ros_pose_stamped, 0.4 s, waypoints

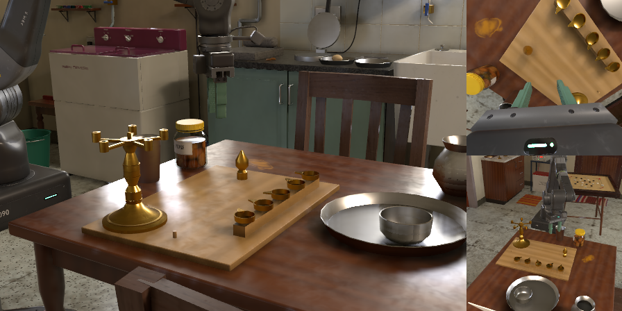R 563 193 933, 0 -1 -100, 77 -64 1, 52. Base. Camera 1293 -809 1181, -55 79 -27, 83 56 -2
pose: {position: {x: 0.5631, y: 0.1933, z: 0.9334}, orientation: {x: 0.906, y: 0.423, z: -0.001, w: 0.003}}
gripper: {position: 0.0518}
base: {forward: 0.0000, left: 0.0000, turn_left: 0.000}

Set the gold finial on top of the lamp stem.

pose: {position: {x: 0.5682, y: 0.2628, z: 0.8828}, orientation: {x: 0.736, y: 0.677, z: 0.002, w: 0.001}}
